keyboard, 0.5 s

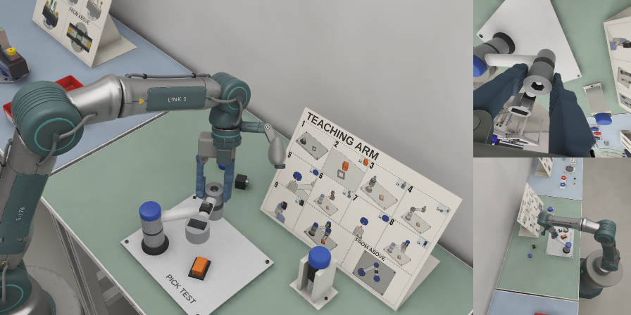R -29 971 859, -5 94 -32, 100 3 -7, 42. Base. Camera 1134, 0 70 71, 100 0 0

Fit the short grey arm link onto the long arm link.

> f13 w1 x10
